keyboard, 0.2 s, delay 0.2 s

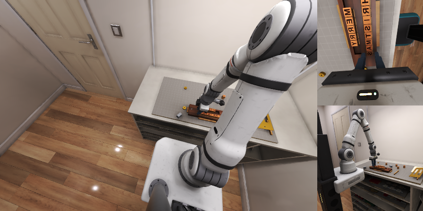R 285 653 369, 0 100 1, -24 1 -97, 27. Base. Camera 1574, 0 84 54, 100 0 0

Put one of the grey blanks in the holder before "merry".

> a39 r1 s3 q15 z5
